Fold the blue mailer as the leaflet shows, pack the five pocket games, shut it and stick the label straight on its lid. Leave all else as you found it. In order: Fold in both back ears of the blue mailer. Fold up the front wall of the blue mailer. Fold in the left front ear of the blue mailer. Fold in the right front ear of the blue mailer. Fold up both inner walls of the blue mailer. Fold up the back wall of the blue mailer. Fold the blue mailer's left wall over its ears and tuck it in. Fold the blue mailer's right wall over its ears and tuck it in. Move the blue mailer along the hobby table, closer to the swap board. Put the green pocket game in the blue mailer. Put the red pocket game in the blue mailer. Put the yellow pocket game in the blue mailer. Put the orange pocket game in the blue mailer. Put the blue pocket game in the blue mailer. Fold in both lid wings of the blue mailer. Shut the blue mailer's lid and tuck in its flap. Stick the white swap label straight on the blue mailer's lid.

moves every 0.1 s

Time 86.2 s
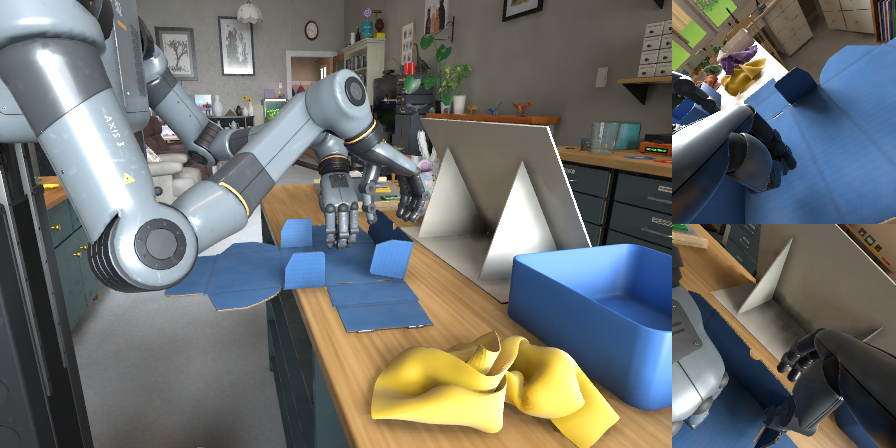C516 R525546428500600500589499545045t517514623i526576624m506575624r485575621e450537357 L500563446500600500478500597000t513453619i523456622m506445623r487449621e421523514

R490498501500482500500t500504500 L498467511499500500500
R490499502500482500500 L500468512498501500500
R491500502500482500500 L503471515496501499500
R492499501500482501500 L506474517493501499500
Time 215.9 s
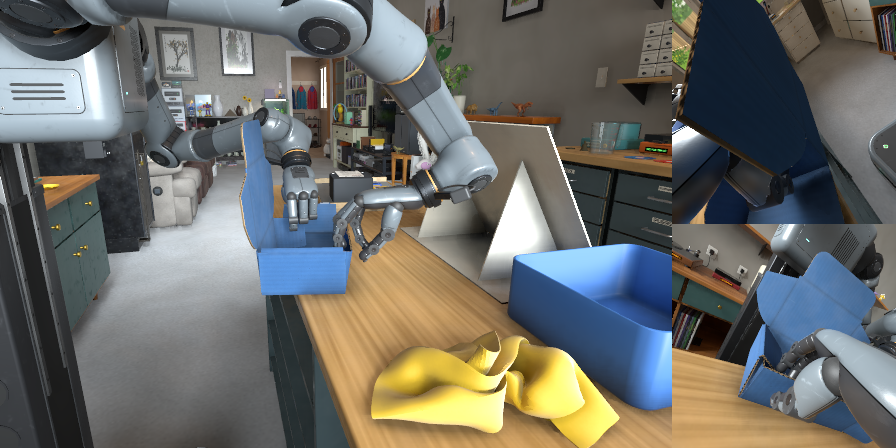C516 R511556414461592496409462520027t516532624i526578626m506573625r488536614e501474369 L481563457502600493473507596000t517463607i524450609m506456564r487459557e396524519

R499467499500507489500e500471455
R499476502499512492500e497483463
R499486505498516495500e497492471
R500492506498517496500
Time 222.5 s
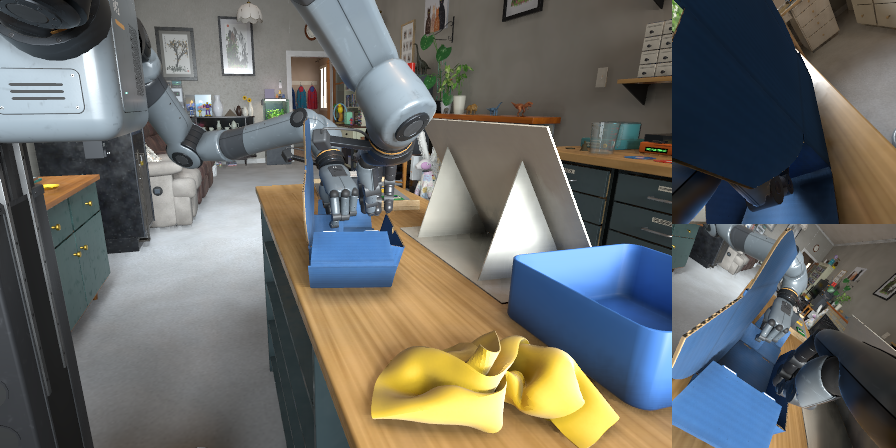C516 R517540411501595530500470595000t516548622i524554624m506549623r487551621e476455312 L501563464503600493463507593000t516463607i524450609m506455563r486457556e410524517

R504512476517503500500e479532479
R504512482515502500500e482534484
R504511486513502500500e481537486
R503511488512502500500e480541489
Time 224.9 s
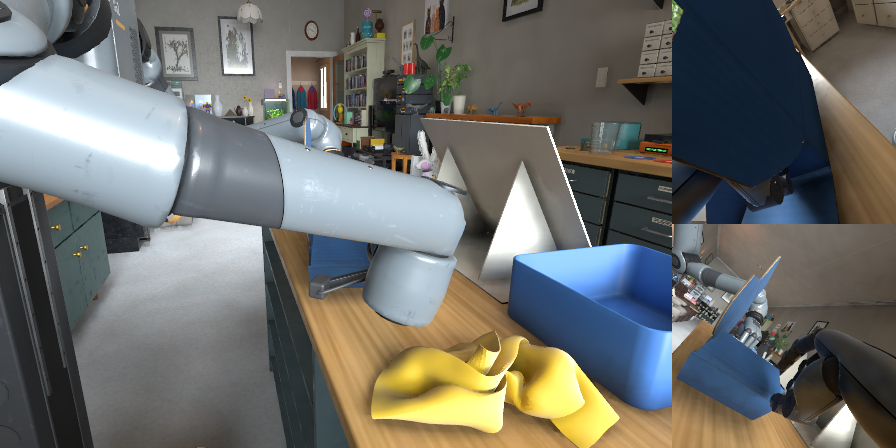C516 R520553394507567574505425566011t516531623i527582625m506535613r483592623e453497304 L501563465503600493463507593000t516463607i524450609m506455563r486457556e410525517

Rm500492491r499509498
hold
Rt495500500m500493491
R500500499m500493491
hold
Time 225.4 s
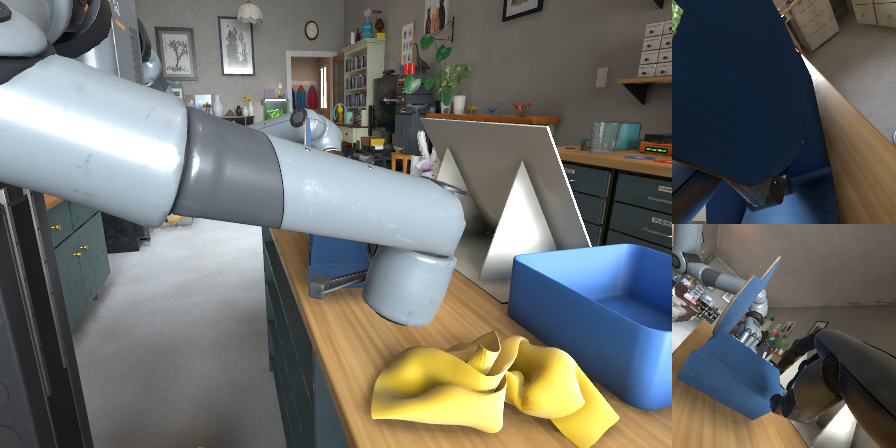C516 R520553394507567574505425566012t516530623i527582625m506534611r483599621e453497303 L501563465503600493463507593000t516463607i524450609m506455563r486457556e410525517

Rm500493491
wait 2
Rt492483500m500493491
Rt491478499
Rm500494491
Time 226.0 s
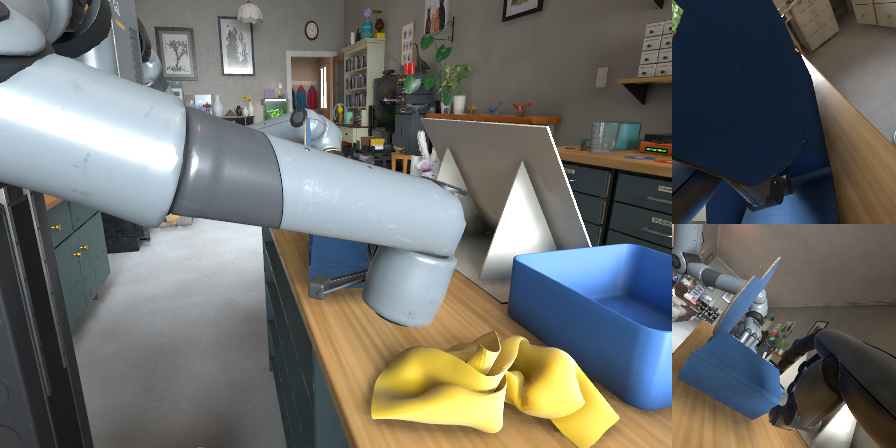C516 R520553394507567574505425566025t509514623i527582625m506528603r483599621e453497303 L501563465503600493463507593000t516463607i524450609m506455563r486457556e410525517

Rm500498494 Lt508477485i499522481
Rm500499495
Rt499499500m500500495
Rm500500495
Rm500500495
Rm500500495
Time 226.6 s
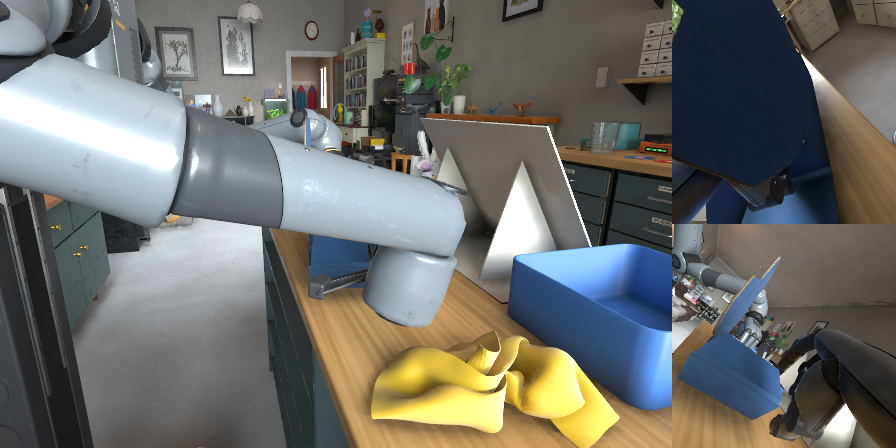C516 R520553394507567574505425566030t507508622i527582625m506526593r483599621e453497303 L501563465503600493463507593000t516463607i524450609m506455563r486457556e410525517

Rm500500495
Rm500501495
Rm500501495
Rm500504499
Rm500501495
Rm500501494
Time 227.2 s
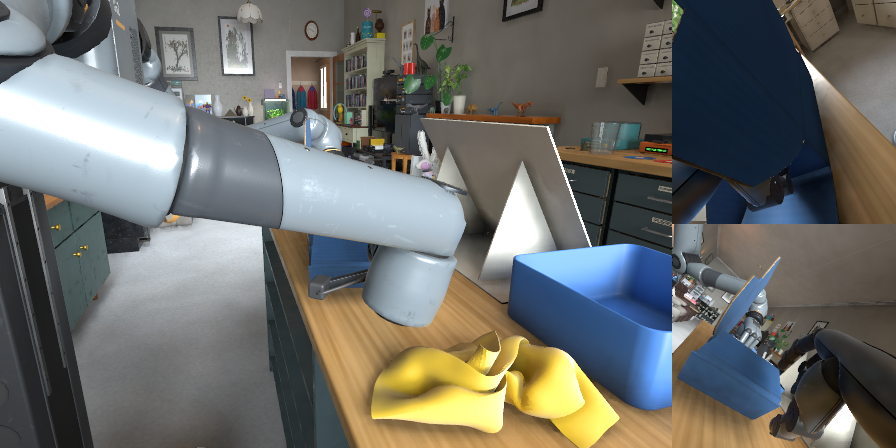C516 R520553394507567574505425566031t507508622i527582625m506529586r483599621e453497303 L501563465503600493463507593000t516463607i524450609m506455563r486457556e410525517

Rm500500493
Rm500501495
Rm500502495
Rm500502496
Rm500503496
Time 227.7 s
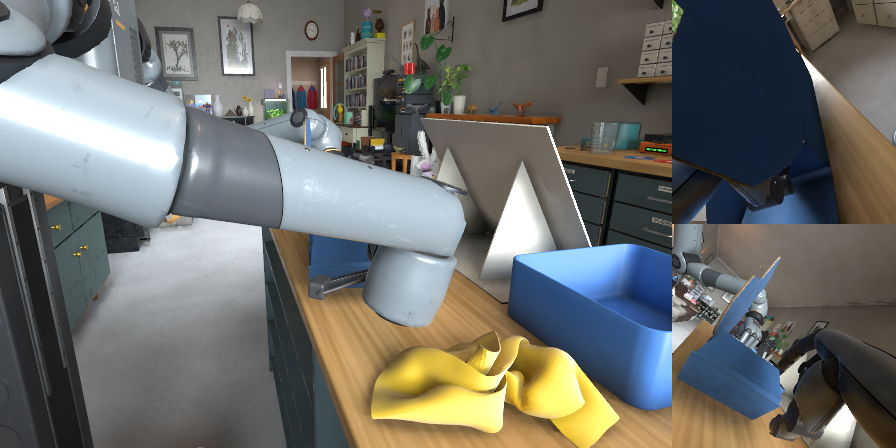C516 R520553394507567574505425566033t507508622i527582625m506532575r483599621e453497303 L501563465503600493463507593000t516463607i524450609m506455563r486457556e410525517

Rm500503496
Rm500503496
Rm500503496
Rm500503496
Rm500503496
Rt503513501m500503497
Rt504523501m500503497
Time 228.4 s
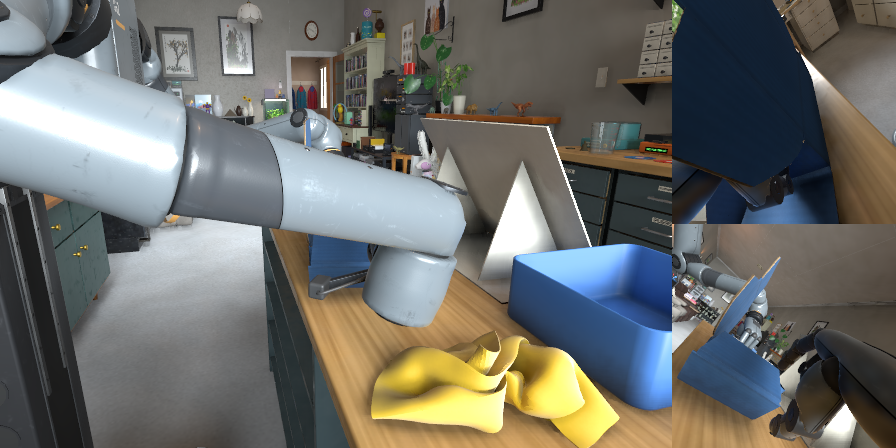C516 R520553394507567574505425566035t507508622i527582625m506537567r483599621e453497303 L501563465503600493463507593000t516463607i524450609m506455563r486457556e410525517

Rm500503498
hold
hold
hold
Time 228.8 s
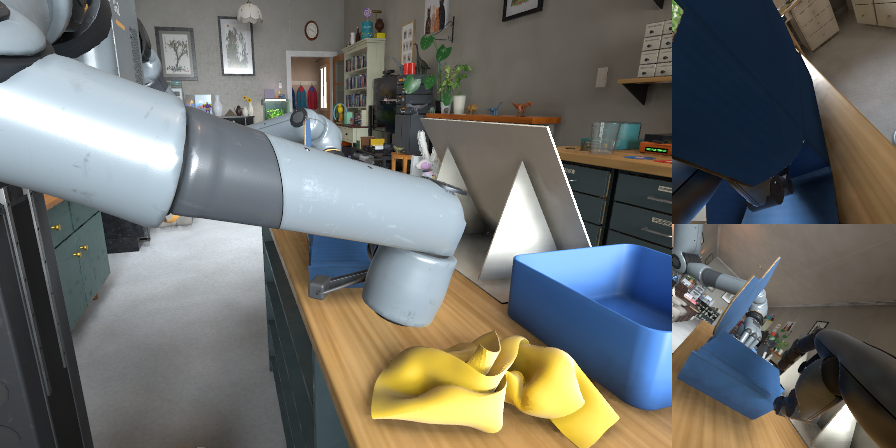C516 R520553394507567574505425566014t511530623i527582625m506541565r483599621e453497303 L501563465503600493463507593000t516463607i524450609m506455563r486457556e410525517

hold
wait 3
R500506505501500500500e498510504
R500510511e497519508
R501506516494500502500e500509505
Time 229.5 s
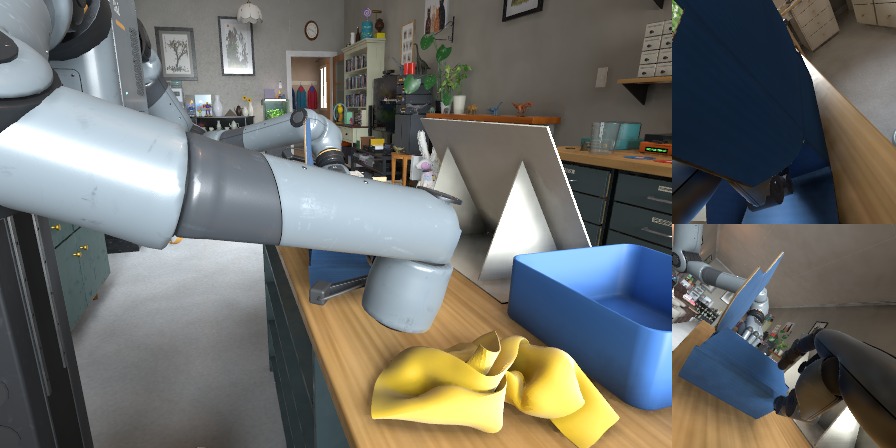C516 R520555397506567574506426567014t511530623i527582625m506541565r483599621e453501305 L501563465503600493463507593000t516463607i524450609m506455563r486457556e410525517

R501499518486499504500e507493500
R501496516485500505500e511486498 Lt509477484
R500496513486501505500t500500499e510486498
R501496512487501504500t501500499e511486499
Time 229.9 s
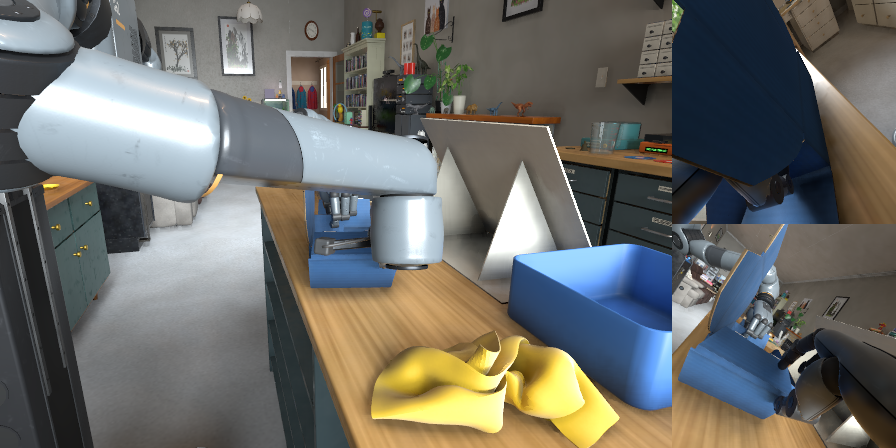C516 R520554403501582558511442581015t511530623i527582625m506541565r483599621e456497305 L501563465503600493463507593000t516463607i524450609m506455563r486457556e410524516

R501496512488502504500t501500498
R501497511489502504500
R501498510489502505500
R502498510489502505500t501503500
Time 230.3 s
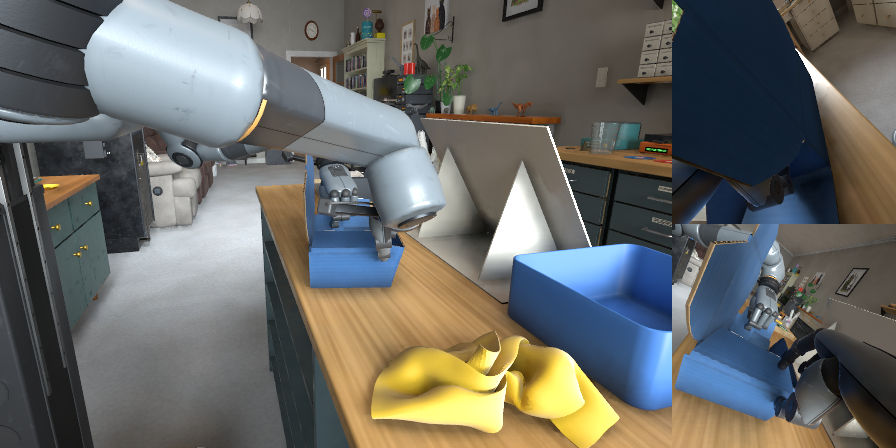C516 R520554407496590543517458589015t511530621i527582625m506541565r483599621e464489306 L501563465503600493463507593000t516463607i524450609m506455563r486457556e410525517

R502498510489502505500t501505501
R501499511487502506500t501507501
R502500513485503507500t501507501
R502501510484502507500t501504501
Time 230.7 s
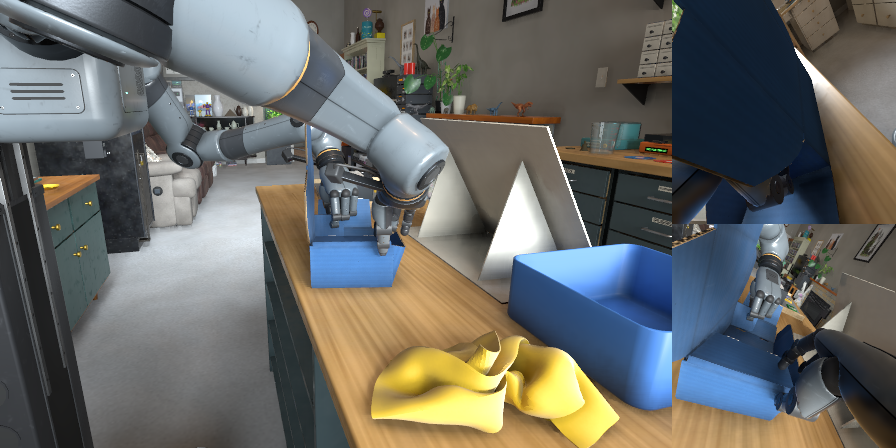C516 R521554411488596524523479595009t512535623i527582625m506541565r483599621e473481310 L501563465503600493463507593000t516463607i524450609m506455563r486457556e410524517

R501502506485501507500t500499500
R501502503487500505500t499493500
R501502502490499504500t498488499
R498502501494493502500t498490498r500499500
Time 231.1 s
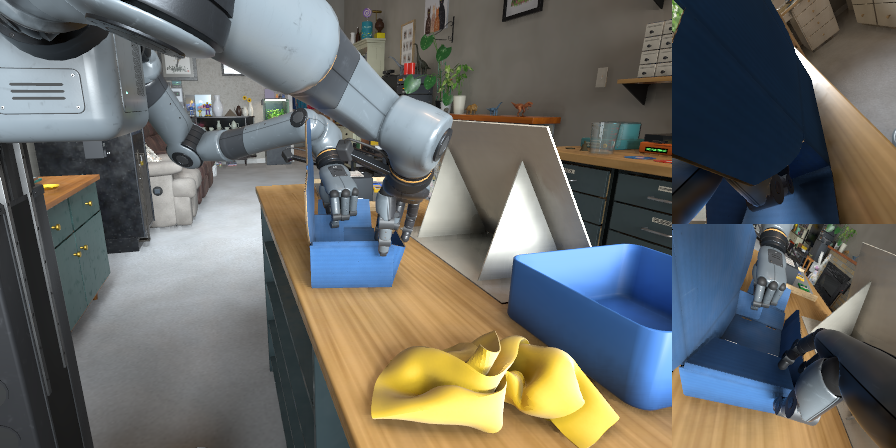C516 R521554412481598507522497598018t511527623i527582625m506541565r483600621e479480315 L501563465503600493463507593000t516463607i524450609m506455563r486457556e410524517

R496502501496487499500t500498499i500500499r500498500
R496501501498484498500t501504500i500499499r500498500
R495500501499484498500
R497499501500490499500t501507501r500501500
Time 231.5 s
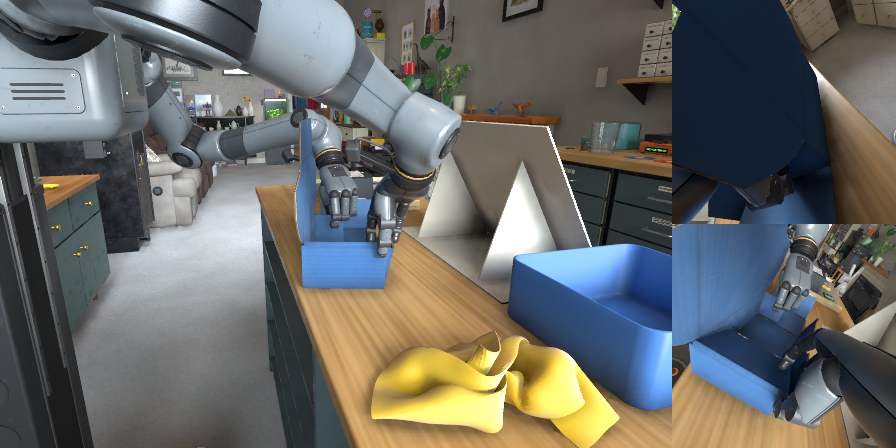C516 R519555412483599500500500600017t511527623i527582624m506541565r483597621e481481318 L501564465503600493463507593000t516463607i524450609m506455563r486457556e410525517

Rt501509501r500503500
R500500500500499500500t502511500i500500501r500504500
Rt502511499r500505500
Rt503510497i500500501
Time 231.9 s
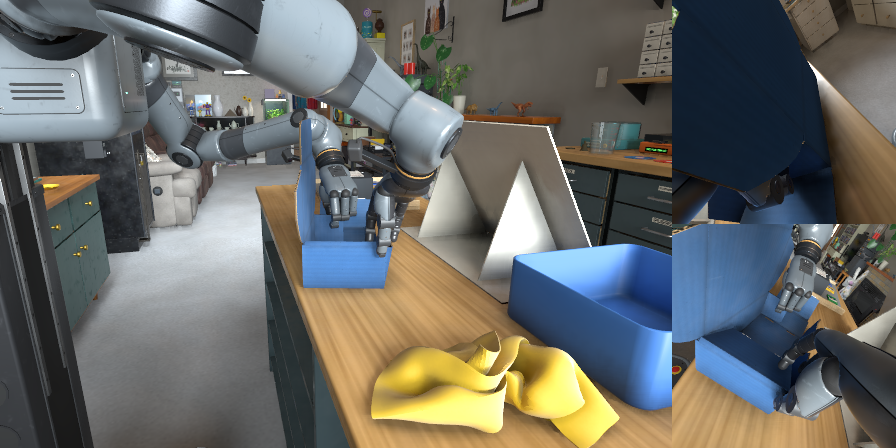C516 R520554412483599500499500600013t511533624i527583625m506541565r482602621e482482319 L501564465503600493463507593000t516463608i524450609m506455563r486457556e410525517

Rt501503498r500501500
hold
hold
Rt499497500i501511500r499505500
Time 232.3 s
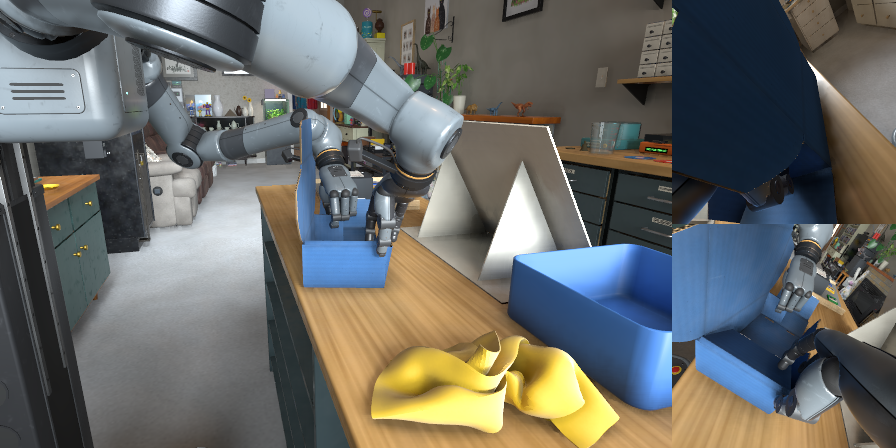C516 R520555412483599500499500600014t511532623i527583625m506541565r482602621e482482319 L501564465503600493463507593000t516463608i524450609m506455563r486457556e410525517

Rt499496500i502516499
Rt499495499i501515498r499506500
Ri501507500r499506499
Rt501502499i500500501
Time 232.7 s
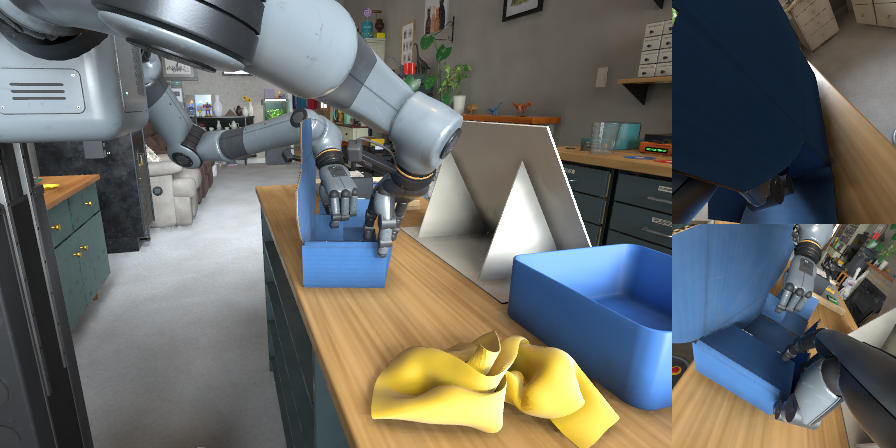C516 R519555412483599500499500600028t510526622i528599624m506541565r482610621e482482319 L501564465503600493463507593000t516463608i524450609m506455563r486457556e410525517

Rt502507499r500502499
hold
hold
Ri500499500r500496501
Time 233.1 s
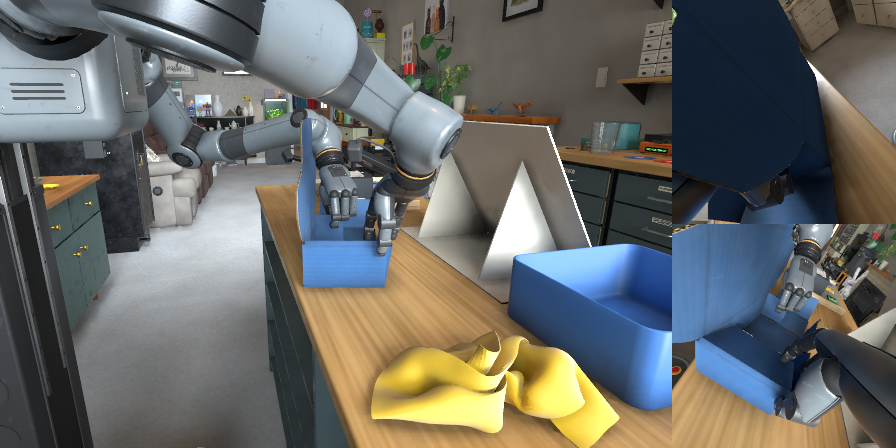C516 R519555412483599500499500600022t511531622i528597625m506541565r482611620e482482319 L501564465503600493463507593000t516463608i524450609m506455563r486457556e410525517

Ri500499500
hold
Rr500497500
Rr500497500
R499500500500496500500r500497500
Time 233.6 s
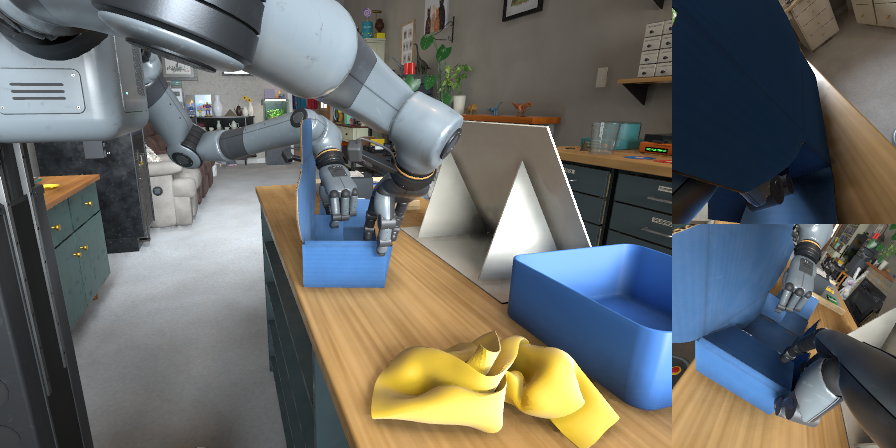C516 R519555412483599500498500600021t511531622i528596625m506541565r482606621e482482319 L501564465503600493463507593000t516463608i524450609m506455563r486457556e410525517

R499500500500492500500r500499500
R499500501500491500500r500501500e505500506
R499500501500491500500r500503500
R499500500500494500500r500504500
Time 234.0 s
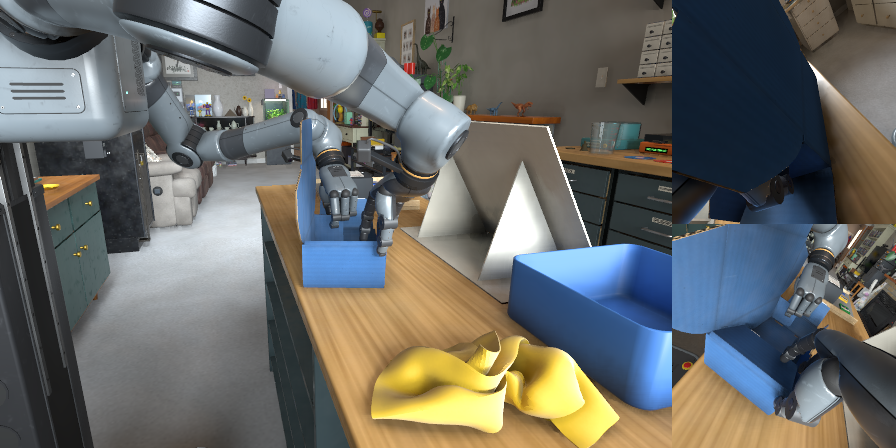C516 R519555412483599498486500599021t512531622i528596625m506541565r482606621e483482321 L501564465503600493463507593000t516463608i524450609m506455563r486457556e410524517

Ri500499500r500505500
R499500501500499500500i500499499
Rr500502499
hold
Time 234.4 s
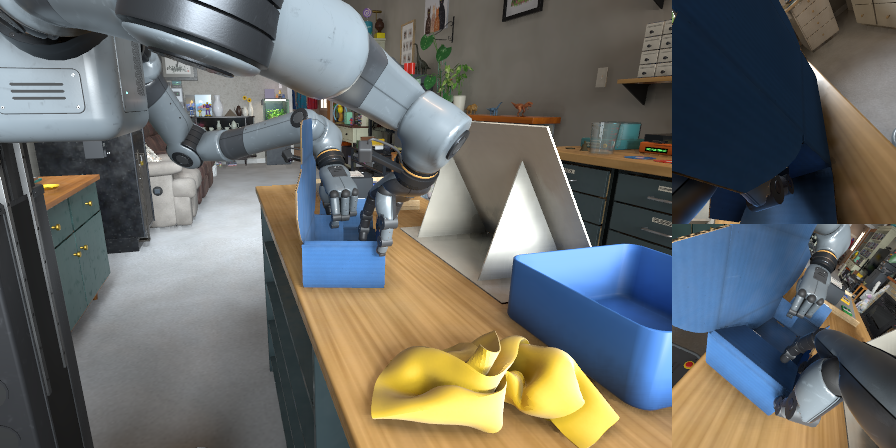C516 R519555412483599498484500599021t512531622i528595624m506541565r482610621e484482321 L501564465503600493463507593000t516463608i524450609m506455563r486457556e410524517

R499500500500501499500
R498502501500503496500
R496504501501506493500i500501501r500496501
R494504500501508491500
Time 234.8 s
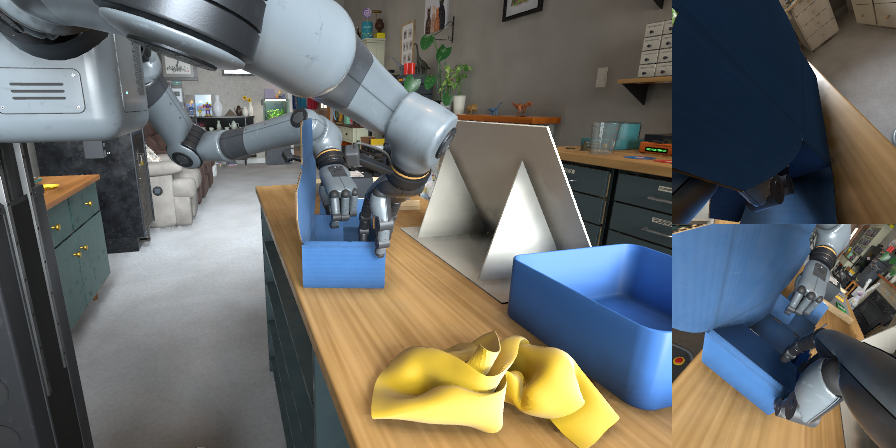C516 R518556412490600499491500600022t511530622i528596625m506541565r482608621e482481319 L501564465503600493463507593000t516463608i524450609m506455563r486457556e410524517

R494504500501507491500i500499502
R497503501501504495500i500499501r500499500
Ri500498501
Ri500500499r500501499
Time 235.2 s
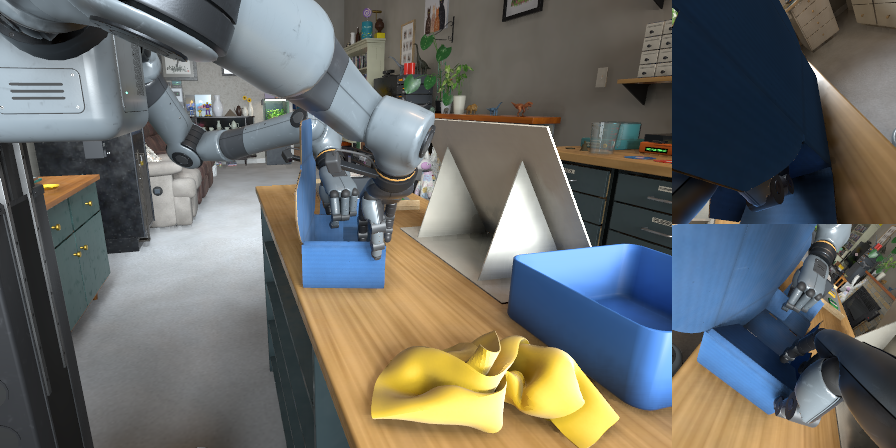C516 R517556412497600500496499600021t511530622i528595626m506541565r482606621e479480316 L501564465503600493463507593000t516463608i524450609m506455563r486457556e410524516

Ri501505498
Ri500503498r500501500
Ri498484501
Ri498483502
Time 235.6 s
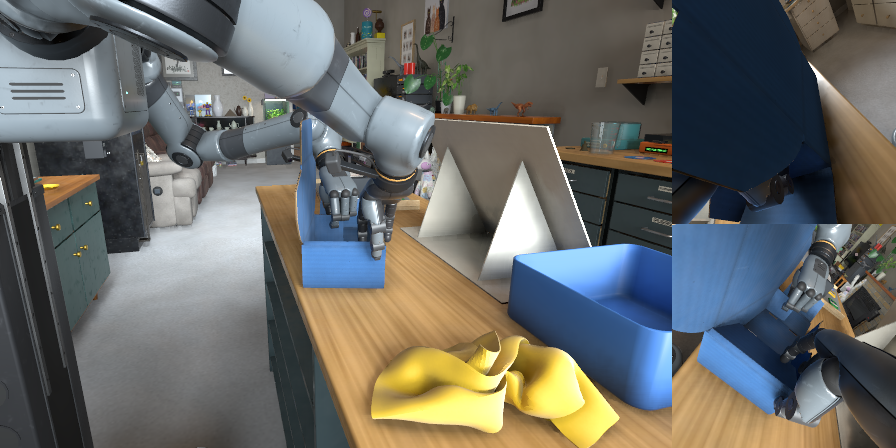C516 R517556412497600500496500600019t511530622i527590626m506541565r482607621e479480316 L501564465503600493463507593000t516463608i524450609m506455563r486457556e410524517

Ri498482501r500500501
Ri498482499r500499501
Ri498482498
Ri498483497r500498500
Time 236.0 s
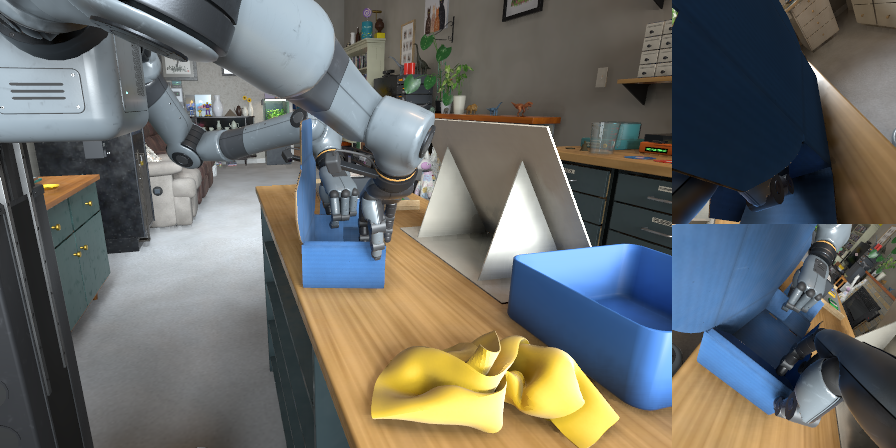C516 R517556412497600500496499600009t511530622i526570625m506541565r482607622e479480316 L501564465503600493463507593000t517463608i524450609m506455563r486457556e410524517

Ri499483496r500499499
Ri499484495r500501498
Ri499484494r500501498
hold
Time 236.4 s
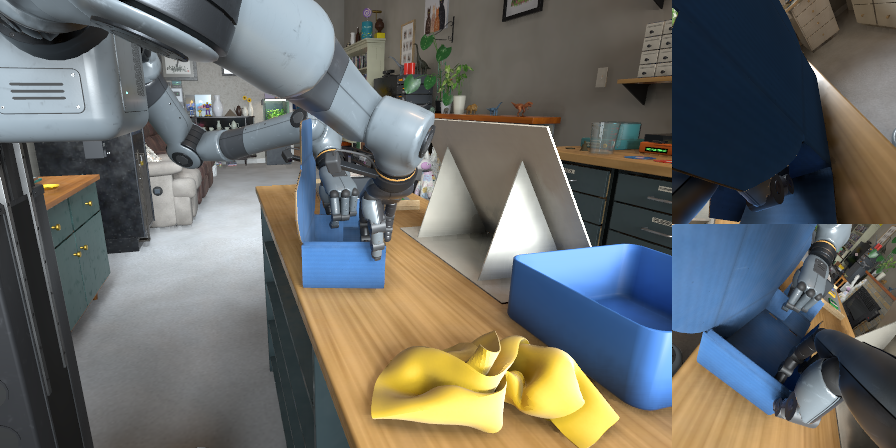C516 R517556412497600500496500600003t511529622i524556621m506541565r482607620e479480316 L501564465503600493463507593000t517463608i524450609m506455563r486457556e410524517

hold
Ri499485492r500501502
Rr500497503
Rr501495504
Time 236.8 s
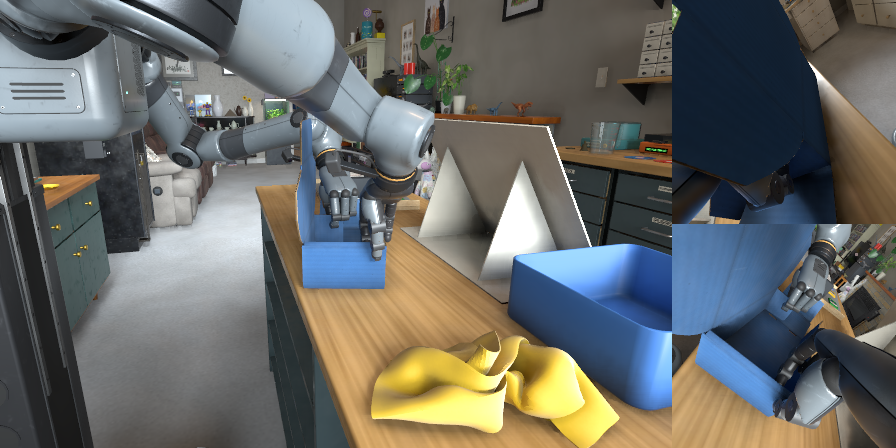C516 R517556412497600500496500600002t511527623i524550619m506541565r482606622e479480316 L501564465503600493463507593000t517463608i524450609m506455563r486457556e410524517

Rt501507499i499491495r500496502
Rr500499501
R499501499499500500500t501508498r500503498
R499504500498500500500
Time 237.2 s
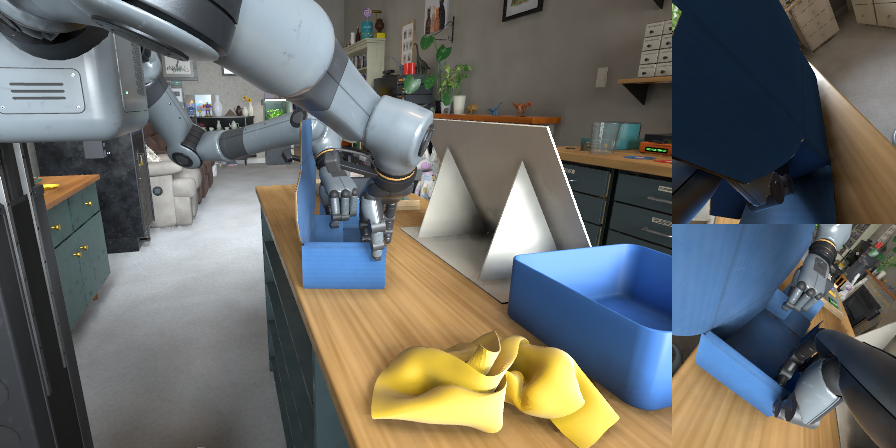C516 R517556412497600499497501600002t511527623i524550619m506541565r482605622e479480316 L501564465503600493463507593000t517463608i524450609m506455563r486457556e410524516

R500506500496500500500
R500507500495499500500
R500509500495499501500
R500510500496500501500r500501499
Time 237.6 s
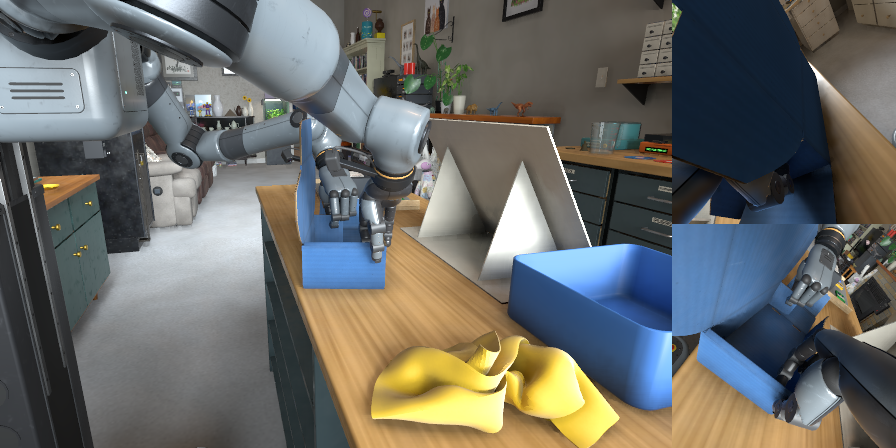C516 R517558413497600493496507600002t511526622i524548617m506541565r482607621e481481318 L501564465503600493463507593000t517463608i524450609m506455563r486457556e410524516

R500511499496500501500t501509498
Ri500495498r500501499
hold
hold
R500508498
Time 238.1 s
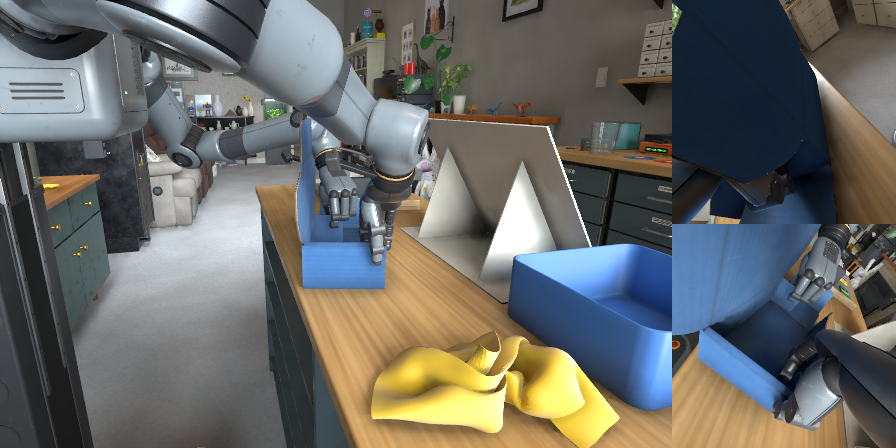C516 R517559413497599490497510599002t511526622i524548617m506541565r482608620e482482319 L501564465503600493463507593000t517463608i524450609m506455563r486457556e410524516

R500510498
R500511498
R499511498
hold
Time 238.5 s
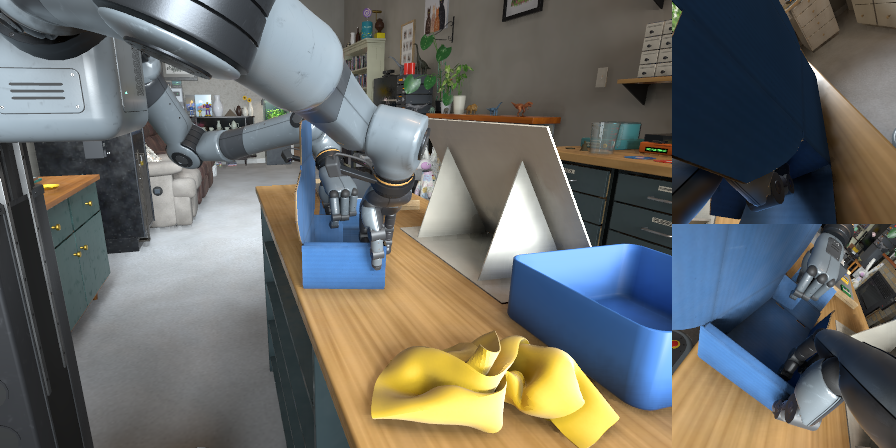C516 R517561413497599490497510599002t511526622i524548617m506541565r482608620e482483320 L501564465503600493463507593000t517463608i524450609m506455563r486457556e410525516

R500507498
hold
hold
R500502498507499500500
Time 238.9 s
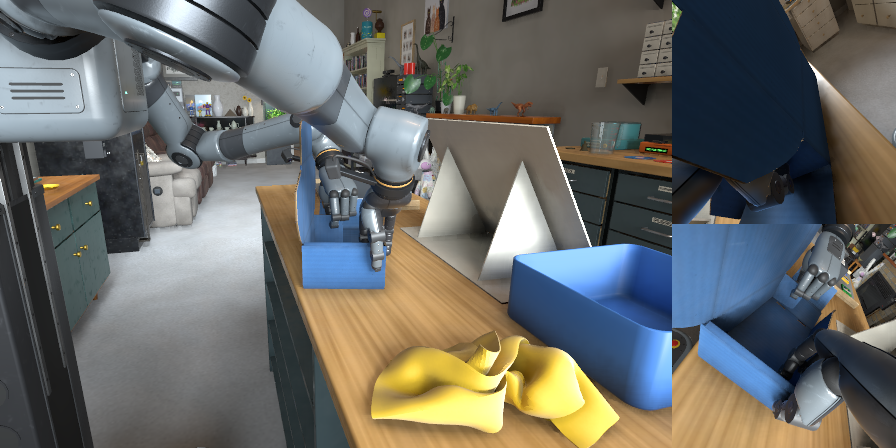C516 R517561413497600491496509600002t511526622i524548617m506541565r482608620e482483320 L501564465503600493463507593000t517463608i524450609m506455563r486457556e410524516

R499498497513499500500
R499497496516500500500
R500498497517500500500m500499500r500498502
R500499498517500500500
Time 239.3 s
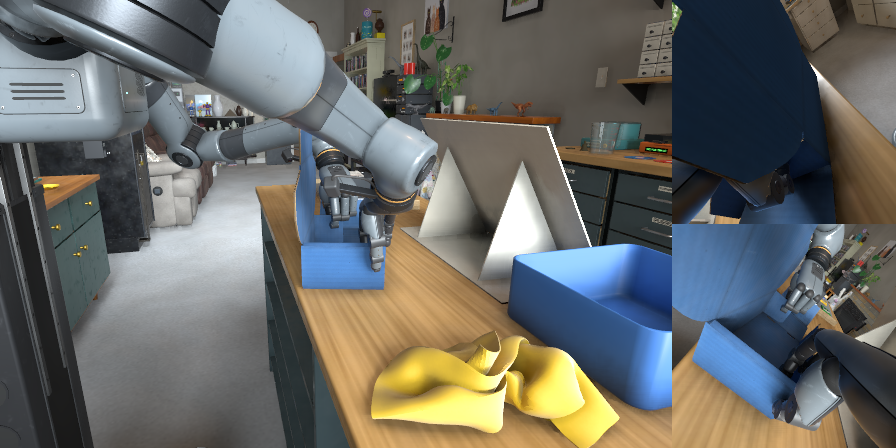C516 R517560412497599514496486599003t511525622i524549618m506541564r482607621e477483314 L501564464503600493463507593000t517463608i524450609m506455563r486457556e410525516

R500500498516500499500m500498499r500497502e489506492
R501505499510499499500
R501509500m500498500
R500512500501500501500m500499501r500501499
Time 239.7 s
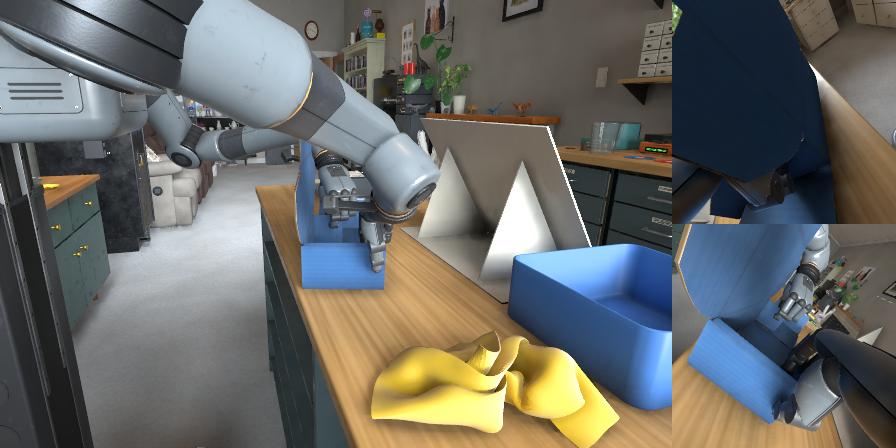C516 R517560412499597526496474597003t511525622i524549618m506540563r482605622e474485312 L501564464503600493463507593000t517463608i524450609m506455563r486457556e410525516

R500515500
R500517500m500501502r500502499
R500518500m500500504
Ri500494496m500499506
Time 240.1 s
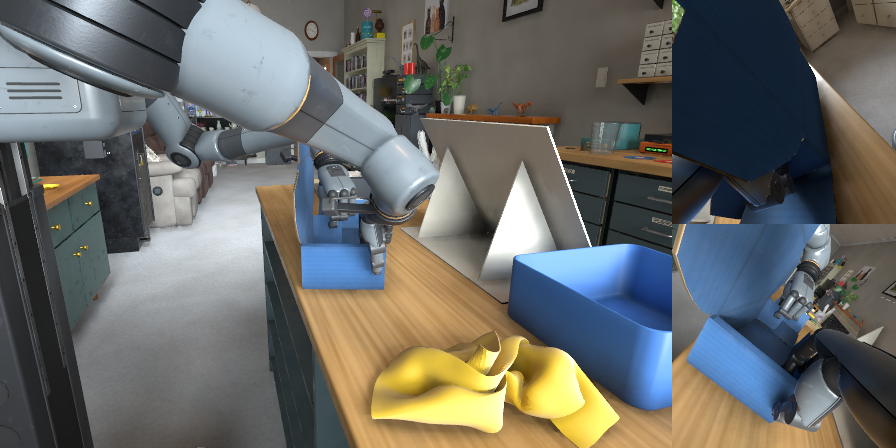C516 R517561412500597525496475597005t511524622i524548617m506542562r482607621e474486312 L500563464503600493463508593000t517463608i524450609m506455563r486457556e410525516

Rm500499507
hold
hold
R500514500t501511498m500498503
R500509500t500505499i500497498m500499502
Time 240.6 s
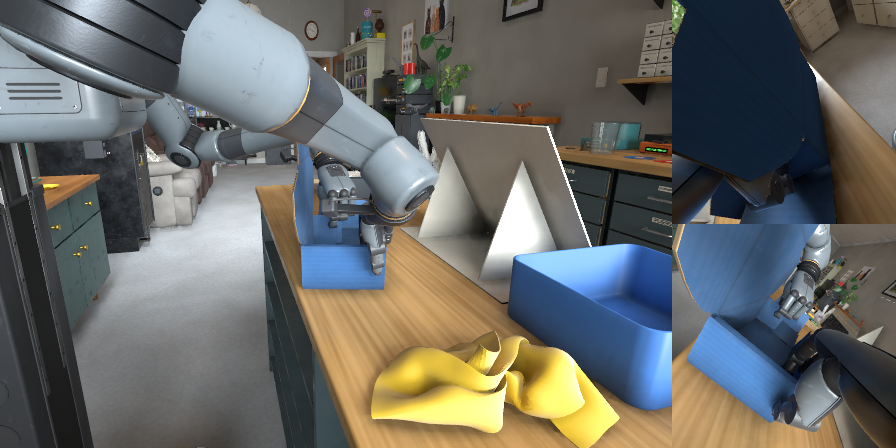C516 R517561412500597526496474597005t511524622i524548617m506542563r482607621e474486312 L500563464503600493463508593000t517463608i524450609m506455563r486457556e410525516

R500502500t500499500i500501500m500500501
R500498500499499502500m500501501
R500492501497500502500t500498500i500501500m500501501
R500481502493500501500t500498500i500501500m500502502
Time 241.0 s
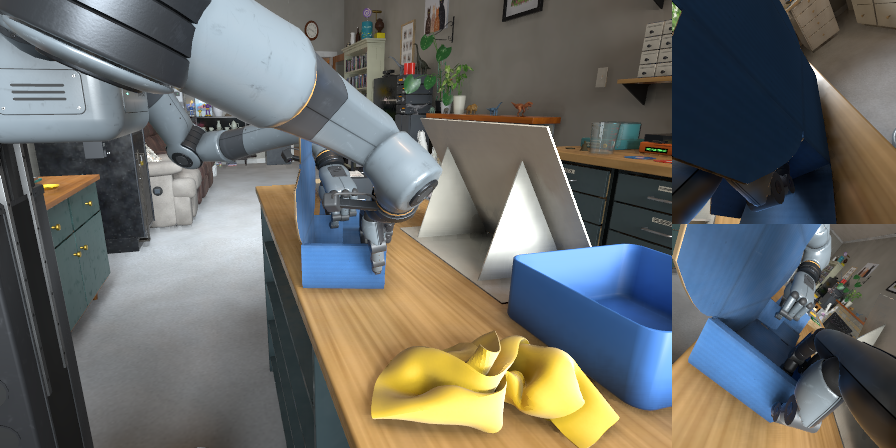C516 R517560412497597523496477597008t511522622i524550618m506543564r482607621e474484312 L501564465503600493463507593000t517463608i524450609m506455563r486457556e409525517

R499472502490500500500t501497500i501506502m500500507
R495468501488501500500t503495501i502517505m500501532
R489470500488503500500t504496501i502520506m500508543
R477484497490506499500t504498501i501516504m500519543
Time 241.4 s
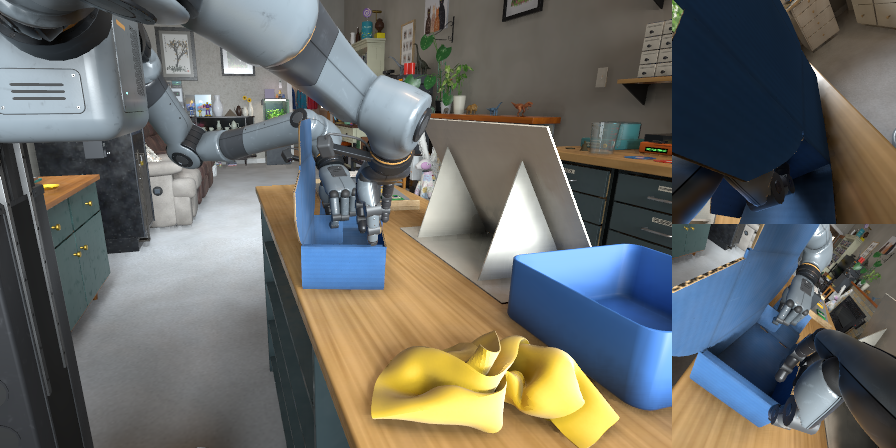C516 R515547412498600507498493600019t514518623i525565623m506542593r482607621e476474312 L501564465503600493463507593000t517463608i524450609m506455563r486457556e410525517

R469497495493507498500i501510502m500525527
R477501497497505498500m500521515
Ri500503500m500514507
Rm500510504r500499500
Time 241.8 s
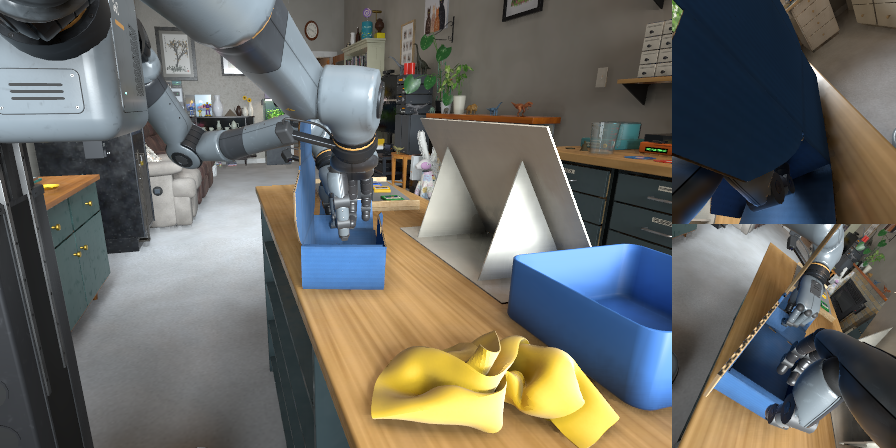C516 R506546410501600500506500600038t516517624i526575624m506569622r482607621e472471308 L501564464503600493463507593000t517463608i524450609m506455563r486457556e410525516

R501501500i500501500m500506502r500498500
Rm500504502r500497500
Rr500496500
Rr500496500
Rr500496500
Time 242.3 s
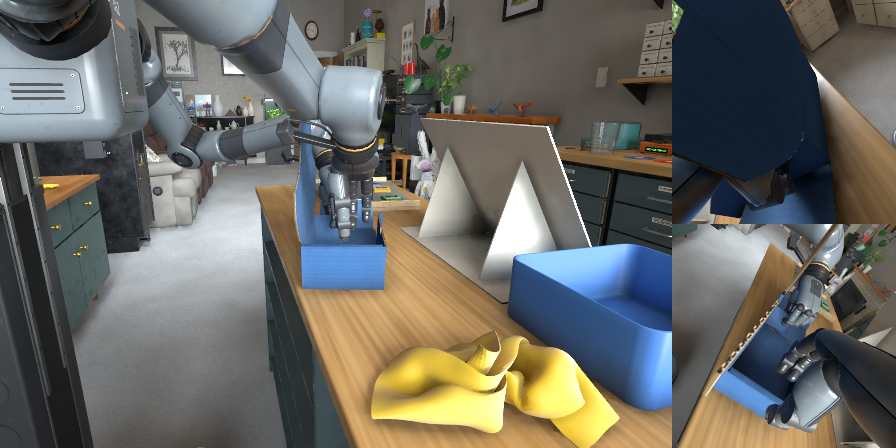C516 R506546410501600500506500600042t516517624i526575624m506576625r483601621e472471308 L501564465503600493463507593000t517463608i524450609m506455563r486457556e410525517

R500502500r500496500
R499514500500501500500t501500500r500496500e502504502
R498526500r500495500
R499530500r500495500
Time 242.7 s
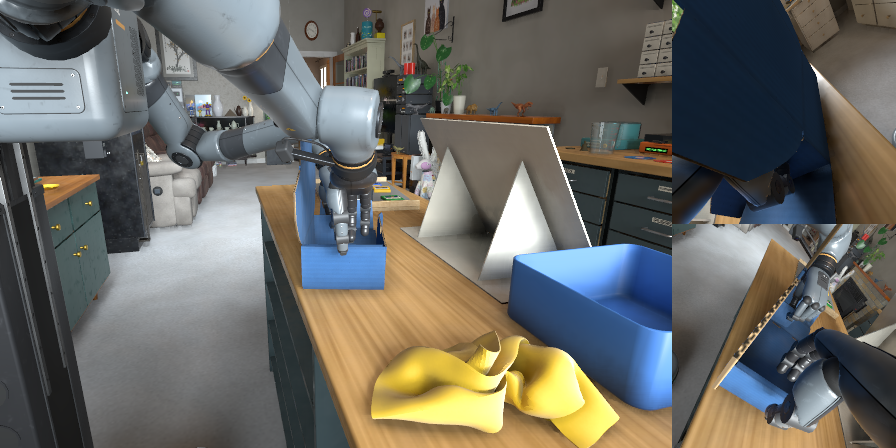C516 R506554410500600500506500600042t517517624i526575624m506576625r483596621e473474309 L501564465503600493463507593000t517463608i524450609m506455563r486457556e410525516

R499529499r500495500
R500520500r500496500
R500511500r500496500
Rr500496500
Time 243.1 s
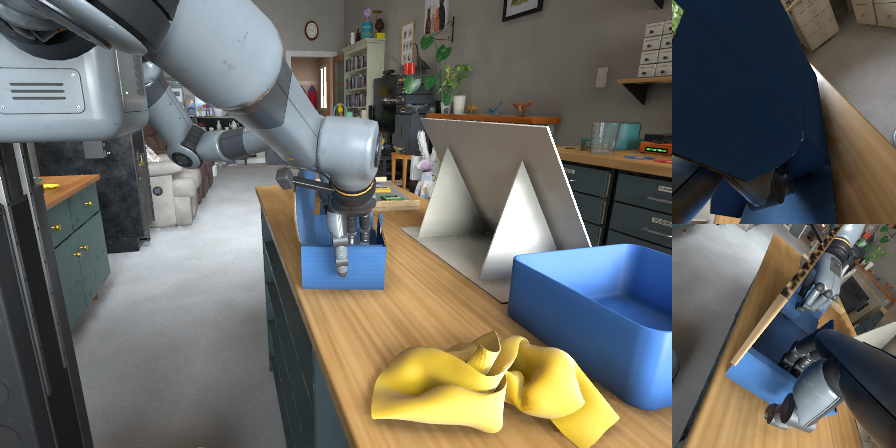C516 R505561410500600500506500600042t517517624i526575624m506576625r483591621e473479310 L501564465503600493463507593000t517463608i524450609m506455563r486457556e410525516

Rr500495500
Rr500495500
Rr500495500
Rt500502500i500498500m500497500r500498500 Lt507481489i499518486
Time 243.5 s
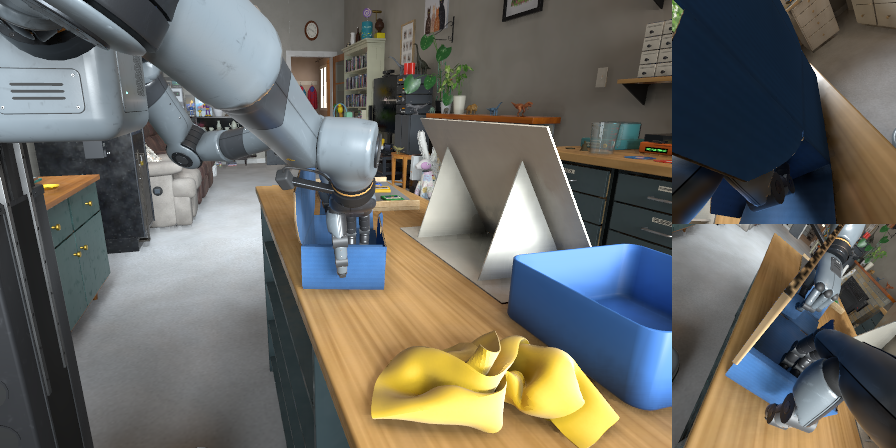C516 R505561410501600500506500600042t517517624i526575624m506576625r484585621e473479310 L501564465503600493463507593000t517463608i524450609m506455563r486457556e410525517

Rt500504500i500496500m500495500r500495500 Lt502493497i499507496
Ri500496500m500495500r500495500 Lt500501500i500499500
Rt500504500i500496500m500495500 Lt500502500
Rt500504500i500496500m500495500r500495500 Lt500502500i500498500
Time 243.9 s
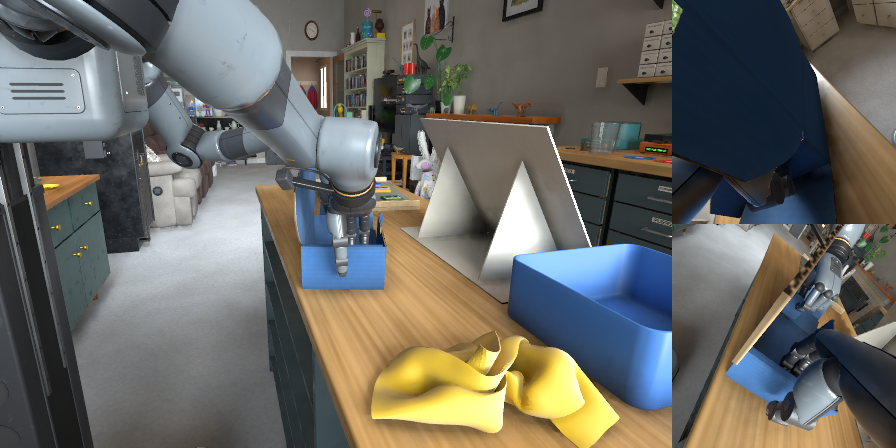C516 R505561410501600500506500600032t517522624i526571624m506570625r484580621e473479310 L501564465503600493463507593000t517465608i524449609m506455563r486457556e410525516

Rt500504500i500496500m500495500r500495500 Lt500503500i500498500
Rt500504500i500496500m500494500r500495500 Lt500506500i500493500m500500502r500501502
Rt500504500i500496500m500494500r500495500 Lt500510501i501486500m500501506r500501505
Rt500504500i500496500m500494500r500495500 Lt500513501i501483500m500502507r500502508
